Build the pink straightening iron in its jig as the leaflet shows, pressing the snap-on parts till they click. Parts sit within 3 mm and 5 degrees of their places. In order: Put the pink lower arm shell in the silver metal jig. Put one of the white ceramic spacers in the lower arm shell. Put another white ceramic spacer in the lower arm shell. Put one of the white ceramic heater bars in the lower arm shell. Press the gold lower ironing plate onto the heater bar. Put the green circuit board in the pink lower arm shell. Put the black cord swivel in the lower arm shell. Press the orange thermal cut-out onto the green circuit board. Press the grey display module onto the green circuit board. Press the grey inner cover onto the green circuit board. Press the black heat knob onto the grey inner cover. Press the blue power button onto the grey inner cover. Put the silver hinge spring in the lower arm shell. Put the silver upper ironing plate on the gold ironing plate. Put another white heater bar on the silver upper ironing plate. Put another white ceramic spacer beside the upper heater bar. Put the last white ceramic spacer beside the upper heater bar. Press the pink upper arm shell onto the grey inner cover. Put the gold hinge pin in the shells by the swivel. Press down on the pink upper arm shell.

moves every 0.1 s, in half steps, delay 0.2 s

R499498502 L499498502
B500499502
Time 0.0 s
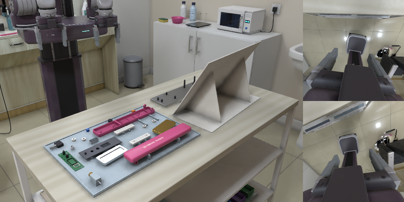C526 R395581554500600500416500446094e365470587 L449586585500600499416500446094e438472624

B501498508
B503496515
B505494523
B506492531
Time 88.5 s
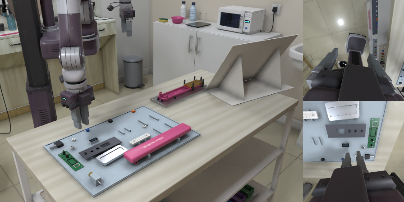C526 R440620449501600501435501424020e435506488 L469586641501600500534500406094e430471639

R470532455497514501500
R480548469
R489544483
R496528494
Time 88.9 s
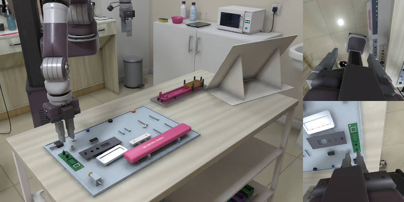C526 R433627439500600501427501432020e431515481 L469586641501600500534500406094e429471639

hold
R499502502
hold
hold
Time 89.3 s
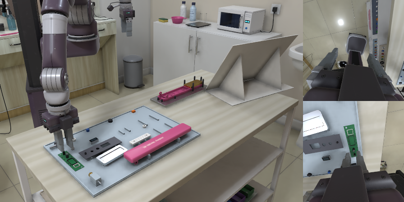C526 R433631438500600500427500432020e431519480 L469586641501600500534500406094e429471639

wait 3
R501496503
R503498503
hold
hold
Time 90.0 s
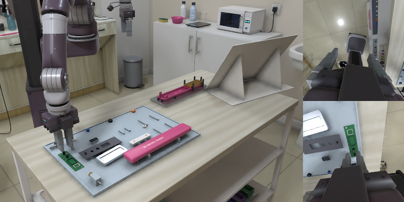C526 R433631438500600500427500432020e431519480 L469586641501600500534500406094e430471639

hold
R497508503
R494520504
R495530502
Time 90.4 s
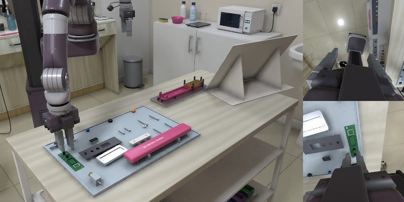C526 R433632438500600500427500432020e431519480 L469586641501600500534500406094e430471639

R497532503
R497524501
R499514502
hold
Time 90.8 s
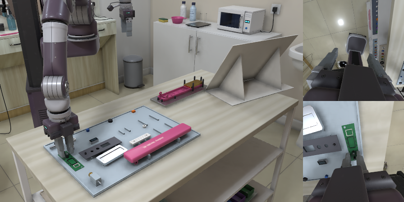C526 R432638438500600500427500432020e431525478 L469586641501600500534500406094e429471639

hold
hold
R499498502500500500480
hold
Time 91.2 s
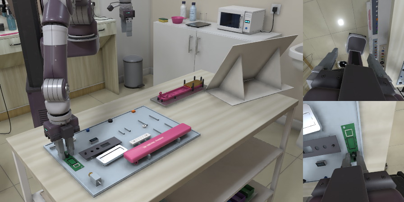C526 R432639438500600500427500432020e431525478 L469586641501600500534500406094e430471639

hold
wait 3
R499484502
R499464502
R501436503
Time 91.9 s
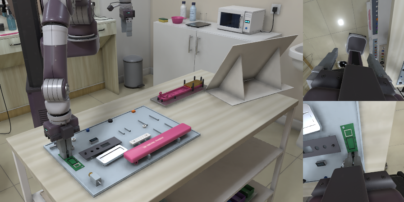C526 R432639438500600500427500432008e431524478 L469586641501600500534500406094e430471639

R504416506500498500500
R516424525500492500500
R529446547503486499500
R545474570503476499500
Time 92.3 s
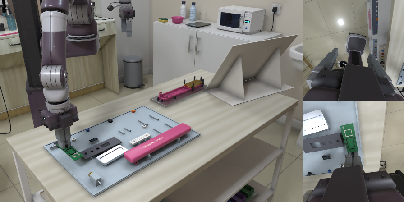C526 R432627438500600499427499431008e431515482 L469586641501600500534500406094e430471639

R557490583502470501500
R561498593502468501500
R562498598503466499500
R562498598501466498500
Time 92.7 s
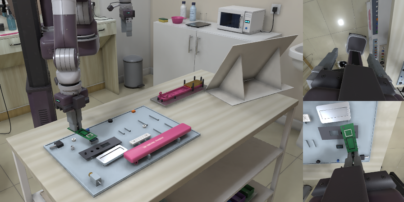C526 R441620451499600499439499421008e437505489 L469586641501600500534500406094e429471639

R562498598501466498500
R562498598503466499500
R563498596503466499500
R563498596503464499500
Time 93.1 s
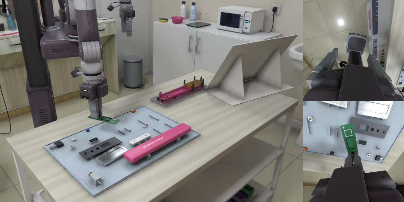C526 R457620474500600499464499407008e449498501 L469586641501600500534500406094e430471639

R563498596503464499500
R565498595503462499500
R568498593501462498500
R571500590503466499500
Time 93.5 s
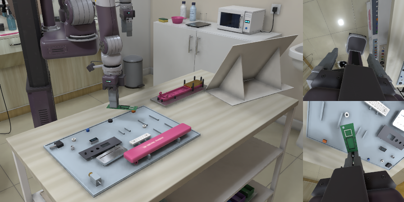C526 R469620491499600499485499401008e457496509 L469586641501600500534500406094e430471639

R572500588503468499500
R574500587503468499500
R577498586503468499500
R578498582503468499500
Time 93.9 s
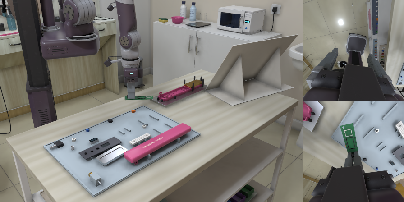C526 R484620510499600499511499401008e469496522 L469586641501600500534500406094e429471639

R579500580503466499500
R581500581503466497500
R583500582503466499500
R582500579503466499500
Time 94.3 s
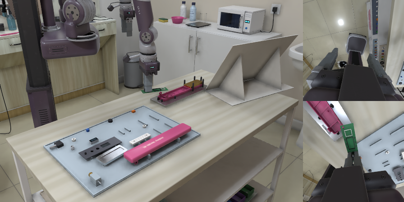C526 R501620528499600499535499406008e478498535 L469586641501600500534500406094e429471639

R578500578503466499500
R564502564503468499500
R546508549501472498500
R535528537501484498500
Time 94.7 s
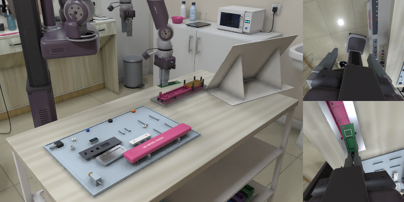C526 R520620547499600499559500420008e487503548 L469587641501600500534500406094e429471639

R530546528501494498500
R517542517
R504528508
R497512501
